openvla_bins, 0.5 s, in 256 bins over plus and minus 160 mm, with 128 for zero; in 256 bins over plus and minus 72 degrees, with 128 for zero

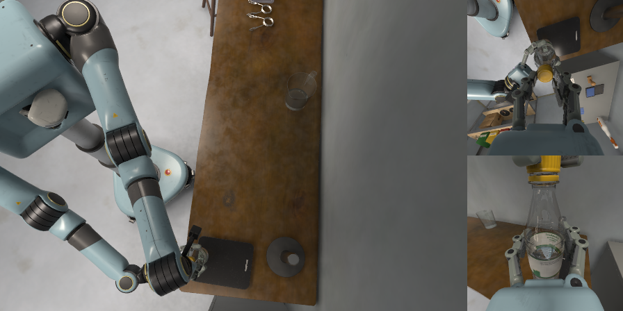R -98 316 926, 96 -27 6, 27 93 -26, 56. L -126 301 826, 3 26 96, 90 42 -14, 30. Camera 1233, -1 -27 -96

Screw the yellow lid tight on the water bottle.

128 128 128 128 128 128 122 129 128 130 129 137 161 51
